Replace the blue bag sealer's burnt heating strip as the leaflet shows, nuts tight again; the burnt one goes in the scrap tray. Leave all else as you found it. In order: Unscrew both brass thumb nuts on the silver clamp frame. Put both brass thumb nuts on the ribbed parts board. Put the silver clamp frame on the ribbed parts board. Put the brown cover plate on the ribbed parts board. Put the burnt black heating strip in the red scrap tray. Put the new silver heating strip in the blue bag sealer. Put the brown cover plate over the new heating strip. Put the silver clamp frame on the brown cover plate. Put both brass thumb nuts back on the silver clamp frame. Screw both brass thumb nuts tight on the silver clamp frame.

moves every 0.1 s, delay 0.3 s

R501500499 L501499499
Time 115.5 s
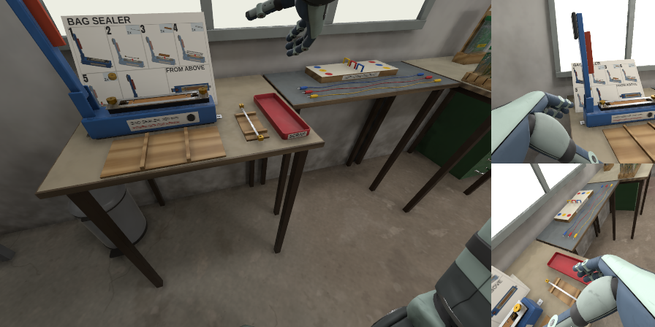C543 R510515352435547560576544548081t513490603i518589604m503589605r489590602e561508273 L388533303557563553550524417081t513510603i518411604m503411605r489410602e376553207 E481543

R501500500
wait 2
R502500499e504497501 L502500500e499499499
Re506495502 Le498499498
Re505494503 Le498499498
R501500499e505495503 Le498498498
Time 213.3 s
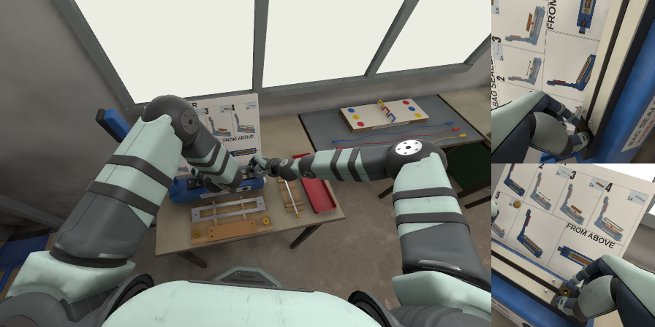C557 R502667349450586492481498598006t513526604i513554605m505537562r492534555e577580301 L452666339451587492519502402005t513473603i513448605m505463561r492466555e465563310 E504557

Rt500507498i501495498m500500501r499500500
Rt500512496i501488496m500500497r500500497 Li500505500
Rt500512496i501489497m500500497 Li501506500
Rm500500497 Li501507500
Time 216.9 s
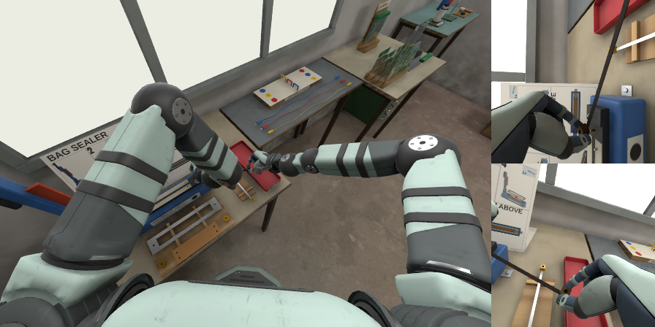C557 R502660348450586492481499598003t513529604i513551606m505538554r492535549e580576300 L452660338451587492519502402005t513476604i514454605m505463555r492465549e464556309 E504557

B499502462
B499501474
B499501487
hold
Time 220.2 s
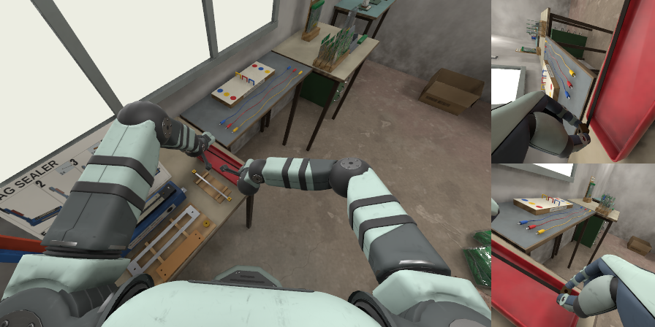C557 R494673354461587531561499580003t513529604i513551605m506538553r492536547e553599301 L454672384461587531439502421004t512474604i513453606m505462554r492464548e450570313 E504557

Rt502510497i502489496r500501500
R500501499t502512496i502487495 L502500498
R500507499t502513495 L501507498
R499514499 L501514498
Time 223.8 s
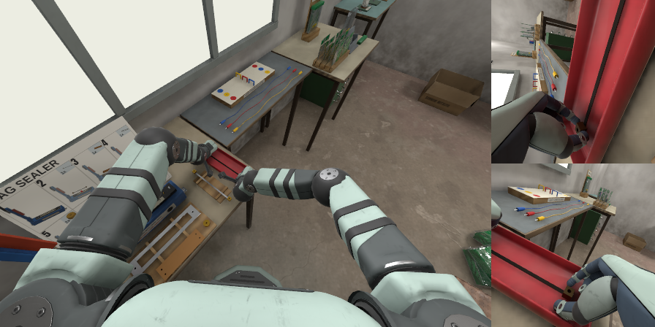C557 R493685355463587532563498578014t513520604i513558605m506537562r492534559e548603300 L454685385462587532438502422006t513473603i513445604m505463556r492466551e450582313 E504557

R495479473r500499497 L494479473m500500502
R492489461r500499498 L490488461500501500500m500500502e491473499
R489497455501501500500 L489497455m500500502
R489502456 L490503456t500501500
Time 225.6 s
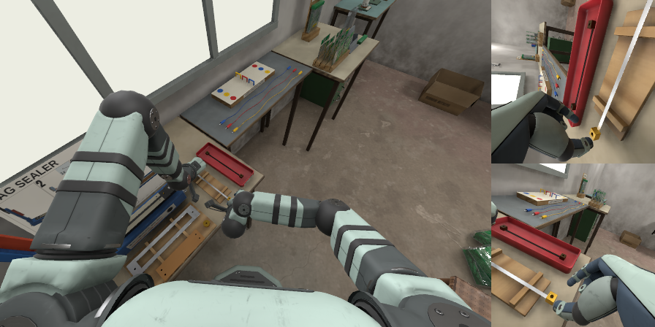C557 R486676324463587533563498577016t513520604i513559605m506537562r492534556e551622288 L447675355462587533437502423016t512481604i512441605m505464562r492466555e447563313 E504557

R501499499
R500500499 L500500500
R497507501 L496507503500501500500
R494514504500501500500 L493513506
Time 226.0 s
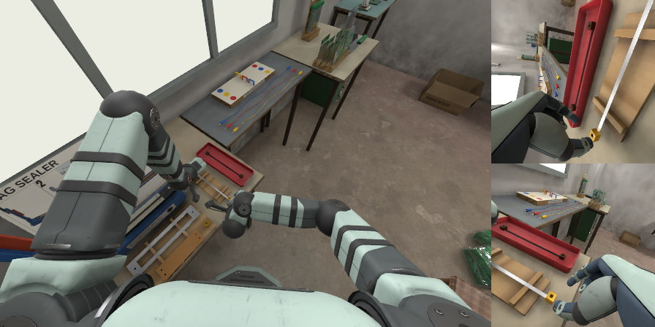C557 R486676324463587533563498577016t513520604i513559605m506537562r492534556e552622287 L447675355462587533437502423016t512481604i512441605m505464562r492466555e447563313 E504557

R494514505 L492514507500501500500
R495511504 L493512506
R497509502 L496509503
R498506501 L498505502
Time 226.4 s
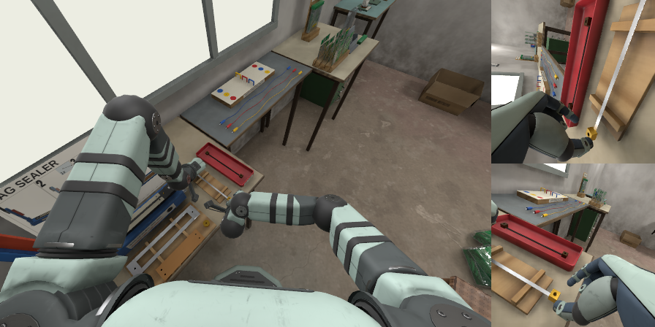C557 R484680326463587533564498577016t513520604i513559605m506537562r492534556e547618291 L445679357462587533436502423016t512481604i512441605m505464562r492466555e446568314 E504557

R500503500 L499502500
hold
hold
Rt500501500i500499500 Lt500498500
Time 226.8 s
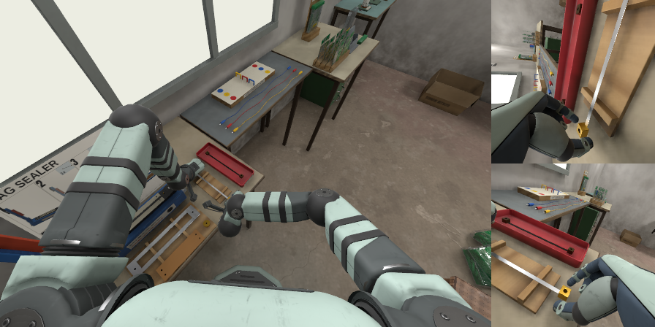C557 R483684327463587533564498577016t513520604i513559605m506537562r492534556e545616292 L443683359463587533436502423016t512481604i512441605m505464562r492466555e445571314 E504557

Rt500504500i500495500 Lt500495500i500504500
hold
Rt500504500i500495500 Lt500495500i500504500
Rt500504500i500495500 Lt500496500i500504500
Ri500495500 Lt500496500i500504500
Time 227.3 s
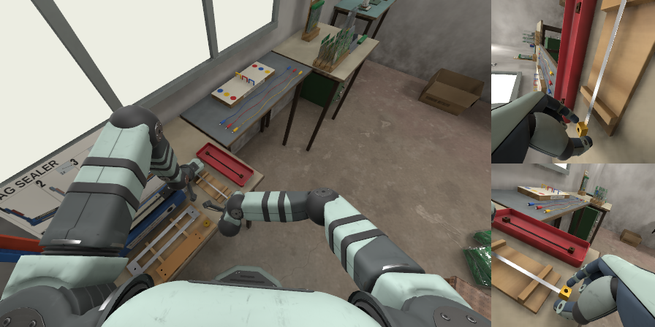C557 R483684327463587533564498577011t513522604i513556605m506537562r492534556e545616292 L443683359463587533436502423011t513477604i512443605m505464562r492466555e445571314 E504557

Rt500503500i500495500 Lt500496500i500504500
Rt500503500i501495500 Lt500496500i501504500
Rt500501500i501497499 Li500503500
Rt500507498i501493497m500500499r500500499 Lt501495498i501505498
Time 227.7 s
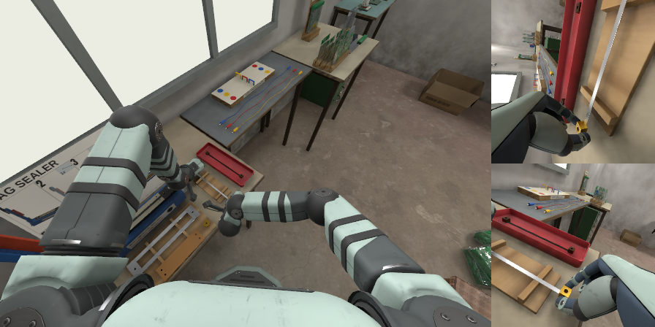C557 R483684327463587533564498577005t513526604i513551606m506537562r492534556e545616292 L443683359463587533436502423005t513473605i513447605m505464562r492466555e445571314 E504557

Rt501512496i502488495m500500497r500500497 Lt501490496i501510496m500500498r500500498
Rt501514495i502487495 Lt501486495i502513495m500500497
R500499499t501514495i502487495m500500497 Lr500500498
Rt501513496m500500497r500500498 Lm500500497r500500498
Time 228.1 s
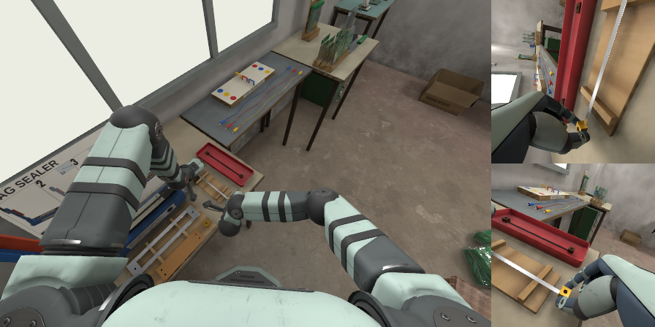C557 R483684327463587533564498577004t513527604i513549605m506537561r492534555e545616292 L443683359463587533436502423002t513471604i513449605m505464562r492466555e445571314 E504557

Rr500500498 Lr500500498
Rm500500497r500500498 Lm500500497r500500498
hold
Rm500500498r500500498 Lm500500497r500500498
R501497499m500500498 L501497499
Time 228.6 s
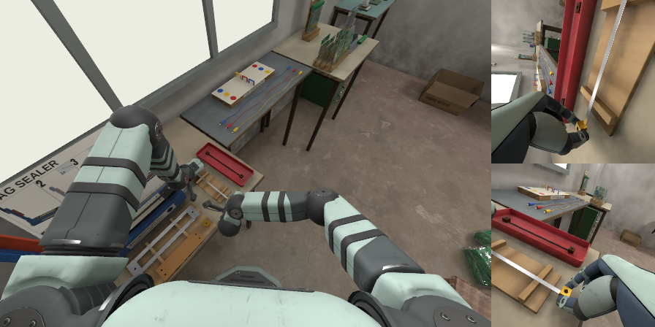C557 R483684327463587533564498577003t513527604i513549605m506537556r492534551e545616292 L443683359463587533436502423002t513471604i513449605m505463557r492466551e445571314 E504557

R501494499 L501494499
R501492499m500501498r500501498 L501492499m500499498r500499498
R500490499 L501490499
R500489499 L501489498
R501489499 L501488499
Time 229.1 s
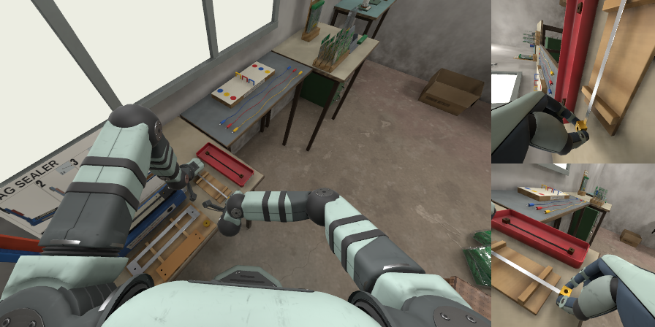C557 R483683327463587533564498577003t513527604i513549605m506537554r492534549e546616292 L443681359463587533436502423002t513471604i513449605m506463554r492466549e445569314 E504557

R501489499t502513496r500501499 L501489499t502487496r499499499
R501491499 L501491499
hold
R500497499 L500498499
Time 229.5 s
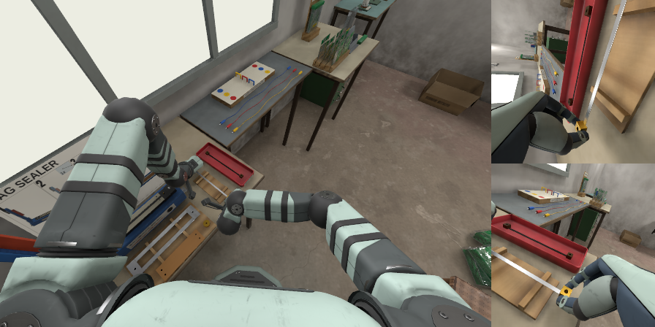C557 R483678327463587533564498577004t513527604i513549605m506538553r492535548e547618290 L443677359463587533436502423002t512470604i513449605m506462553r492465548e445565313 E504557

hold
hold
R505493502500496500500 L501492495500496500500
R510487505500492500500 L501486492500491500500
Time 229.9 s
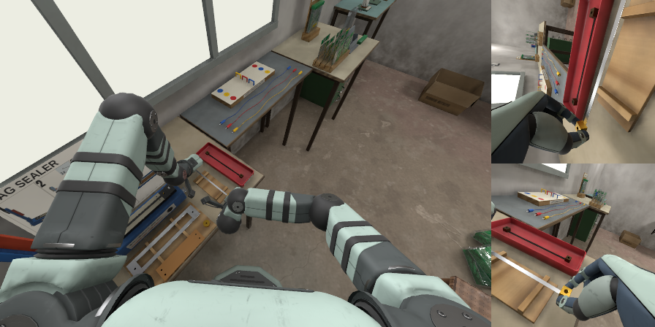C557 R483677327463587533564498577004t513527604i513549605m506538553r492536547e547619290 L443676359463587533436502423002t513470604i513449605m506462553r491464547e445564313 E504557

R514484507501489500500 L503485491500488500500
R515485508500487500500 L504485490500487500500
R514486509500486500500 L503486489500487500500
R513488509500486500500 L503488489500487500500
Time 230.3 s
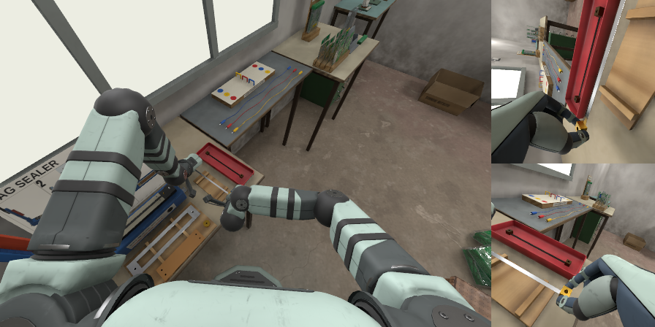C557 R486673329460587530558498582004t513527604i513549605m506538553r492536547e554612295 L443672357460587530443502418002t513470604i513449605m506462553r491464547e445559313 E504557

R513489509499486500500 L503489489500487501500
R512490510499487500500 L504490488500486501500
R512491510500487500500 L505491489500486500500
R511492510500486500500 L505492489500487500500
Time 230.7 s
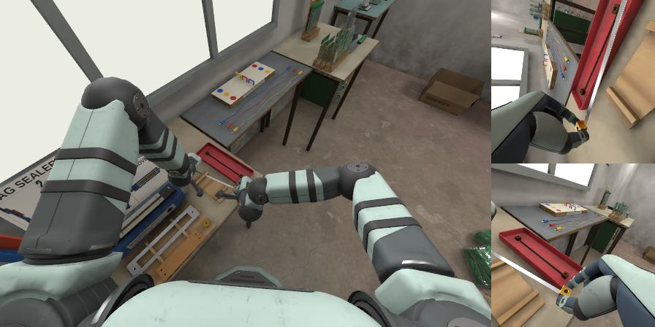C557 R491668333455587522539498592004t513527604i513549605m506538553r492536547e563591303 L444667352455587521460502408002t513470604i513449605m506462553r491464547e446555312 E504557

R510492511500486500500 L505493488501487501500e509506501
R509492511500487501500 L506494488501486501500e510507501
R508493511500487501500 L506494488500486501500e513505500
R508494512500487500500 L506494488500487500500e515504499
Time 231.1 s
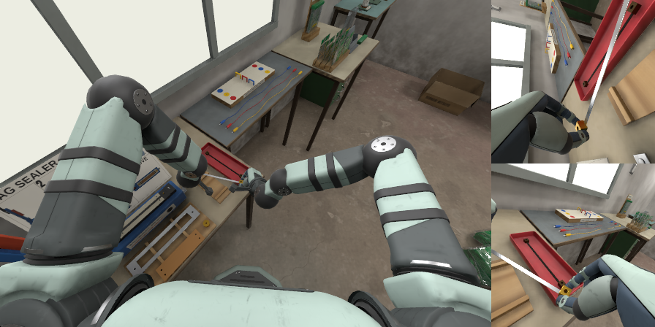C557 R496664338452587511520498598004t513527604i513549605m506538553r492536547e569577304 L446663347452587511480502402002t513470604i513449605m506462553r491464547e449555312 E504557

R507495511500486500500 L507495488500487500500
R506495511500486501500 L508495488500487501500
R505495511500487500500 L508495489500487501500
R504495510500489500500 L507496490500488500500
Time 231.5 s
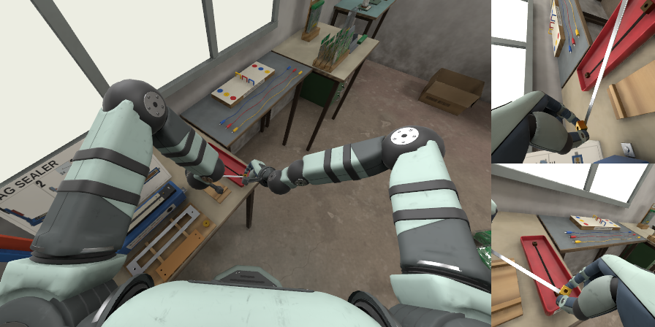C557 R499661343451587501499498600004t513527604i513549605m506538553r492536547e574572303 L448661342451587501500502400002t513470604i513449605m506462553r491464547e455557311 E504557

R502497505500494500500 L504498493500493500500
hold
hold
hold
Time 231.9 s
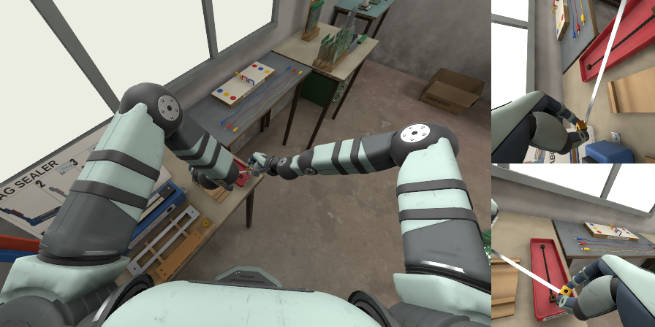C557 R502660348451587492482498598004t513527604i513549605m506538553r492536547e575570302 L451659337451587492519502402002t513470604i513449605m506462553r491464547e459558311 E504557

L500499499
hold
R499500499
hold
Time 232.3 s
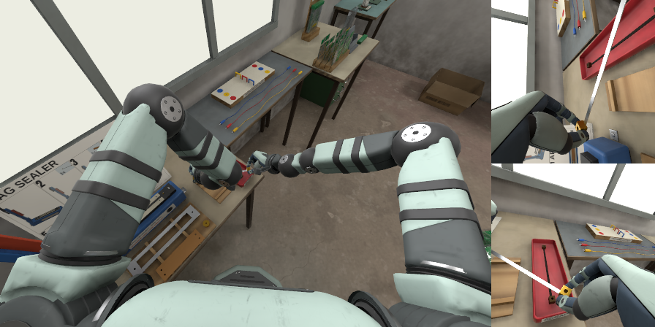C557 R502660348451587492481498598004t513527604i513549605m506538553r492536547e575570302 L452659337450586492519502402002t513470604i513449605m506462553r491464547e460558311 E504557

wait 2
B500500506
B501499518
B502498530
R498500499 B502498541
B502497552
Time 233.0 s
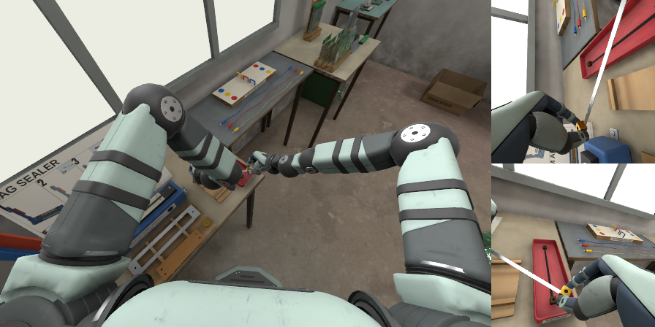C557 R501660348451587492481498598004t513527604i513549605m506538553r492536547e574570302 L451659337450586492519502402002t513470604i513449605m506462553r491464547e459558311 E504557

L499500499 B503497561
B504497567
B504496571
B503496574
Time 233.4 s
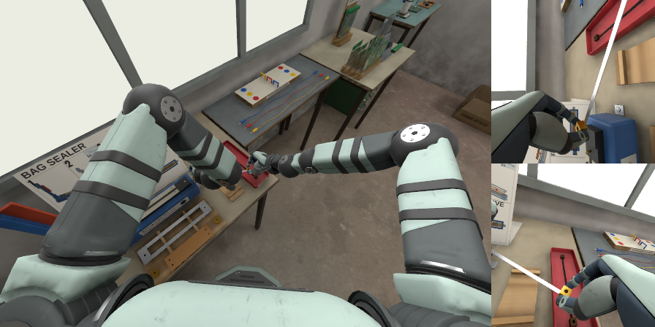C557 R501660348451587492481498598004t513527604i513549605m506538553r492536547e575570302 L451659337450586492519502402002t513470604i513449605m506462553r491464547e459558311 E504557

B503496576
B504496573
B504496569
B503497564
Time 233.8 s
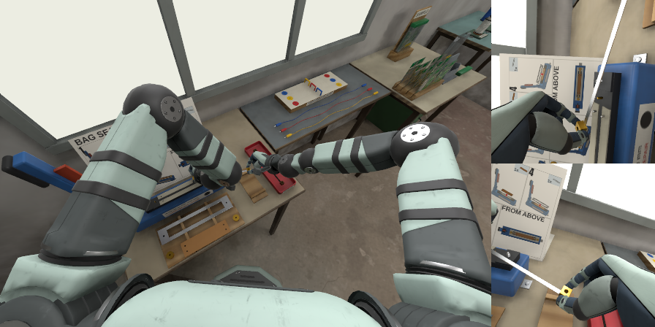C557 R501660348451587492481498598004t513527604i513549605m506538553r492536547e575570302 L451659337450586492519502402002t512470604i513449605m506462553r491464547e459558310 E504557

B503497556
B502498546
Lt503487495 B502498535
B501499523
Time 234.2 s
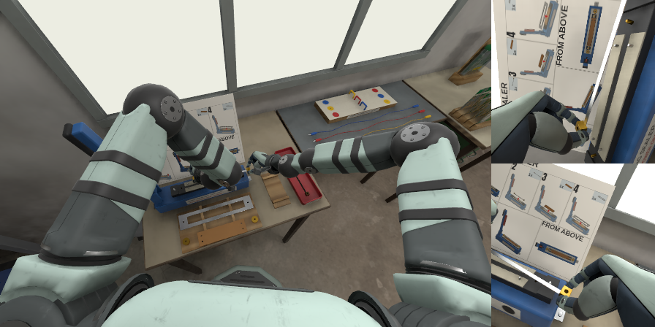C557 R501660348451587492481498598004t513527604i513549605m506538553r492536547e575570302 L452659337450586492519502402002t512470604i513449605m506462553r491464547e460558310 E504557

B500499512
hold
hold
hold
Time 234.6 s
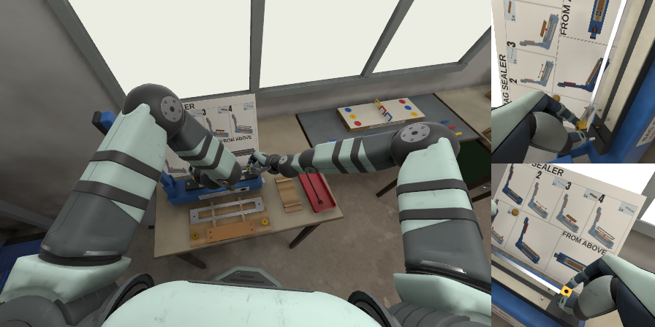C557 R502660348451587492481498598004t513527604i513549605m506538553r492536547e575570302 L452659337450587492519502402002t513470604i513449605m506462553r491464547e460558310 E504557

hold
hold
R499504500 L499504499
R498509500 L498508499
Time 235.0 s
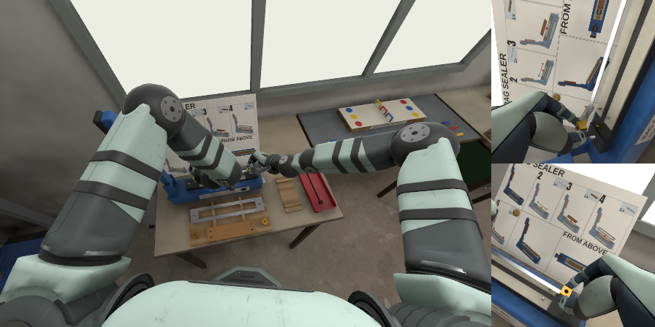C557 R501660348451587492481498598004t513527604i513549605m506538553r492536547e575570302 L451659337450586492519502402002t513470604i513449605m506462553r491464547e459558311 E504557

R498510500 L498509499
R498508501 L499508500
R498507501 L499506499
R498504500 L499503499
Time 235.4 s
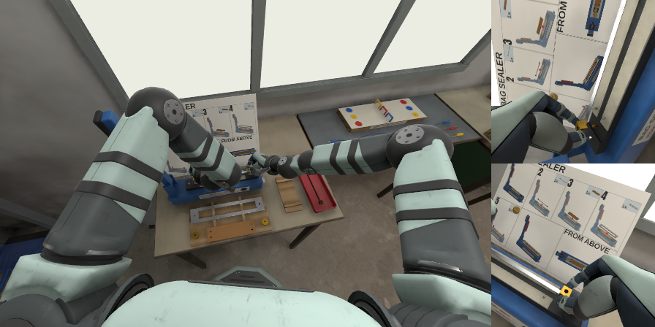C557 R501663348451587492481498598004t513527604i513549605m506538553r492536547e574573303 L451662337450586492519502402002t513470604i513449605m506462553r491464547e460560311 E504557

R499501499
hold
hold
R500500498 L500501498
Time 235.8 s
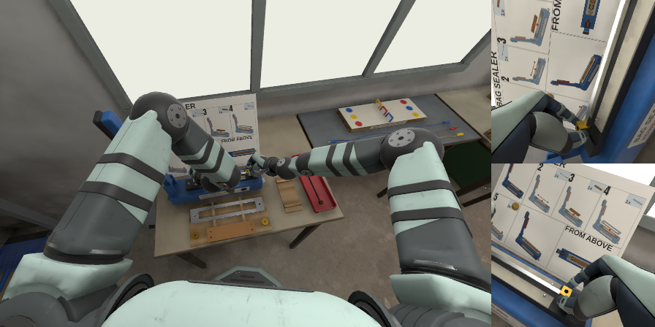C557 R501665349451587492481498598004t513527604i513549605m506538553r492536547e573575303 L451664337450586492519502402002t513470604i513449605m506462553r491464547e460562311 E504557

R500501498 L501502498
R500503498 L501503499
R500503498 L500503499
R499503498 L500503499
R499503499 L500503499
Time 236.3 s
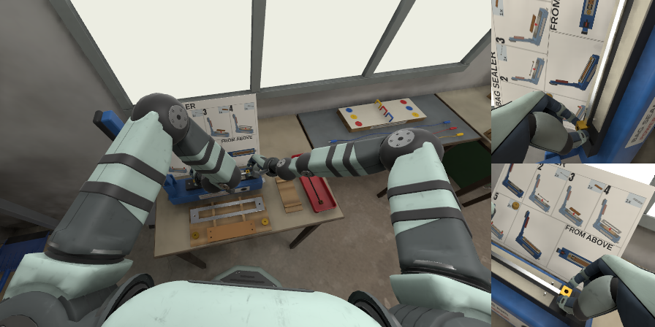C557 R501666348451587492481498598004t513527604i513549605m506538553r492536547e573575303 L451665337450586492519502402002t513470604i513449605m506462553r491464547e460563311 E504557

hold
R500501499
L500500499
hold
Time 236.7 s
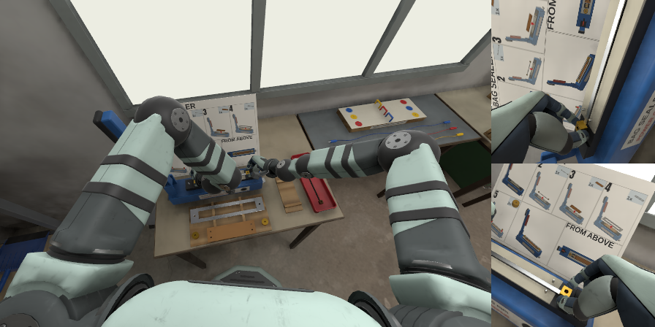C557 R501667348451587492481498598004t513527604i513549605m506538553r492536547e572576303 L451666337450586492519502402002t513470604i513449605m506462553r491464547e461564312 E504557

hold
Rt501507498i501494498 Lt501494498i501506498
Rt499500500i500499500 L500499499t501500500i500501500
R499500499t500499500i500501500 Lt500501500i500499500
hold
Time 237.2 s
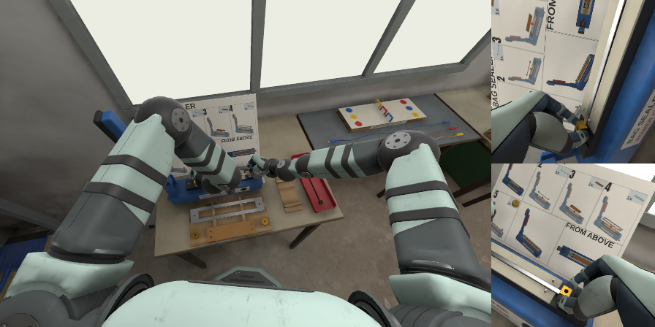C557 R501667349451587492481498598004t513527604i513549605m506538553r492536547e572576303 L451667337450586492519502402002t513470604i513449605m506462553r491464547e461564312 E504557

Rt500499500i500500499 Lt500501500i500499500
Rt500498500i500501500
Rt500496500i500502500 Lt501502500i500498500
Rt500495500i500502500
Lt500502500i500499500
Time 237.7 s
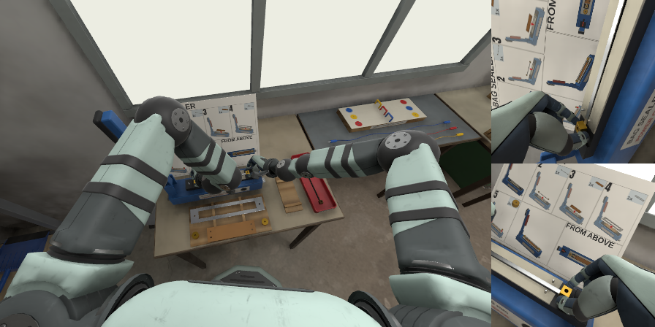C557 R501667348451587492481498598006t513526604i513551605m506538553r492536547e572576303 L451666337450586492519502402005t512472604i513447605m506462553r491464547e461564311 E504557

Ri499502500 Li500501500
R500500499t499495501i499506500m500500501r500499501 Lt500503500i500499500m500500501r500500501
Rt499494501i499507500m500501503r500499504 Lt500505500i500498500m500501504r500501504
Rt499494501i500507500m500500504r500498505 Li500497500m500501505r501502505
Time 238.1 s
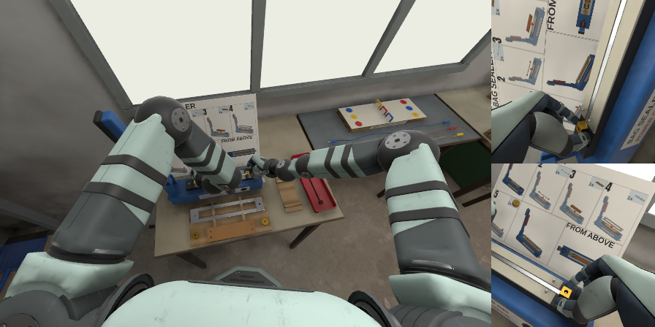C557 R501667348451587492481498598010t514523604i513553605m506538553r492536547e572576303 L451666337450586492519502402008t513474604i513445605m506462553r491464547e461564311 E504557

Rt498494500i500505500m500498507r500499505 Lm500500505r501502506
Rt499499500i500501500r500500505 Lm500500502
Rt499503500i500498500m499499504 Lm500500502r500500503
R501497499t500506500r500500502 L500497499t500501500i500499500m500500502
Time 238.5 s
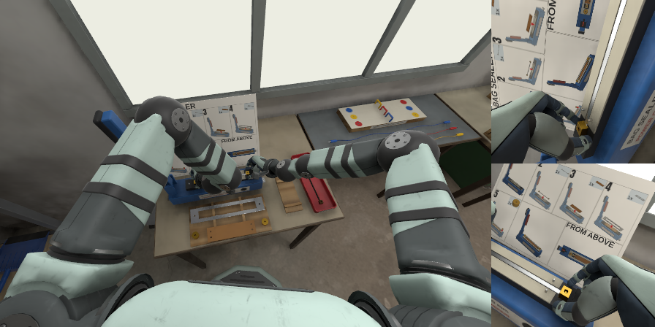C557 R501668348451587492481499598020t513517605i512560605m506537558r492534552e572576303 L451666337450586492519502402013t513479604i513443605m506463558r492466552e461564311 E504557

R502493499t501511498i501493499m500500499r500500499 L502493499
R505489500t501508498m500500499 L505489500t500504500i500496500m500500502
R506485500t500500499i500499500m500501500r500500499 L507486500t500505500i500496500
R508482500t499492501i499506501m500500502r500500501 L508483500t500504500m500500502
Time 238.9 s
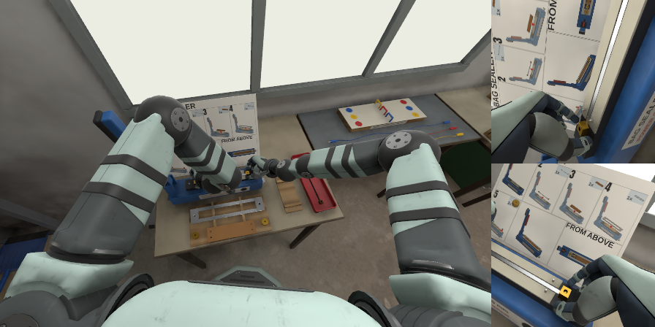C557 R501666348451587492481498598013t513522604i513558605m505536561r492534555e573575303 L451665337450586492519502402015t513479604i513441605m506463560r492466555e461563311 E504557

R509480500t499487501i499511501r500500502 L509479500t500505500i500495500
R507483500t500486501i500512500 L507483500t500508500i500493500
R503491499t500489500i500510500 L503492499t500508500i500492500
Li500495500
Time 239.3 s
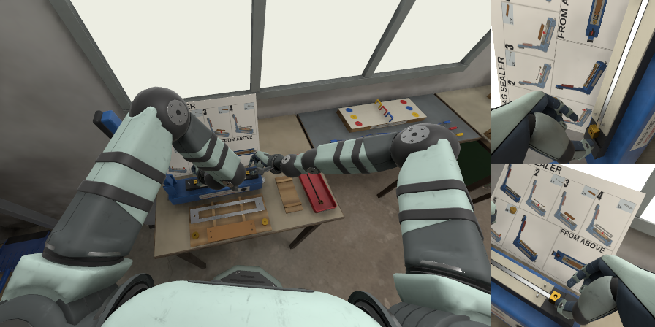C557 R505659349451587492481498598017t512519604i513561605m505536562r492534555e577569301 L455658338451587492519502402022t513484604i513437605m506463562r492466555e462557310 E504557

Rt500497500
hold
hold
hold
